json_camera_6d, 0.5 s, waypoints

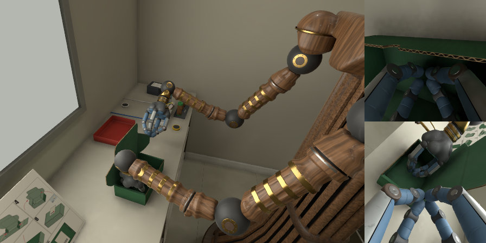R -165 63 1052, -30 89 -34, -95 -26 17, 8, tips 0 -15 176, 12 -1 175, -1 13 175, -13 -1 175. L -205 292 1003, 2 52 85, 45 76 -47, 13, tips 0 14 177, 18 0 179, 0 -18 179, -15 1 178. Base. Camera 846, 12 -82 -56
{"right": {"position": [-0.165, 0.063, 1.052], "rotation": [-0.063, -0.375, -0.925, -0.951, -0.258, 0.169], "gripper": 0.008, "thumb": [0.000, -0.015, 0.176], "index": [0.012, -0.001, 0.175], "middle": [-0.001, 0.013, 0.175], "ring": [-0.013, -0.001, 0.175]}, "left": {"position": [-0.205, 0.292, 1.003], "rotation": [0.895, -0.389, 0.217, 0.445, 0.761, -0.472], "gripper": 0.013, "thumb": [0.000, 0.014, 0.177], "index": [0.018, 0.000, 0.179], "middle": [0.000, -0.018, 0.179], "ring": [-0.015, 0.001, 0.178]}, "base": [0.000, 0.000, 0.000]}

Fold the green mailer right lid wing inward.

{"right": {"position": [-0.177, 0.094, 1.001], "rotation": [-0.063, -0.377, -0.924, -0.953, -0.253, 0.168], "gripper": 0.008, "thumb": [0.000, -0.015, 0.176], "index": [0.011, 0.000, 0.175], "middle": [0.000, 0.012, 0.175], "ring": [-0.012, 0.000, 0.175]}, "left": {"position": [-0.204, 0.301, 1.010], "rotation": [0.894, -0.395, 0.212, 0.448, 0.760, -0.471], "gripper": 0.036, "thumb": [0.000, 0.037, 0.186], "index": [0.018, 0.000, 0.179], "middle": [0.000, -0.018, 0.179], "ring": [-0.031, 0.003, 0.185]}, "base": [0.000, 0.000, 0.000]}
